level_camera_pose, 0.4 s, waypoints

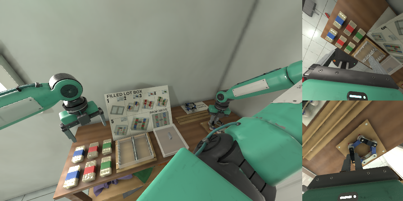R 426 518 481, 0 100 0, 98 0 -21, 13. L -260 353 277, 0 100 0, 73 0 69, 110. Base. Camera 588, 0 58 82, 100 0 0
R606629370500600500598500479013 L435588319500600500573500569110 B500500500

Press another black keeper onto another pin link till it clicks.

R606631370500600500598500479000
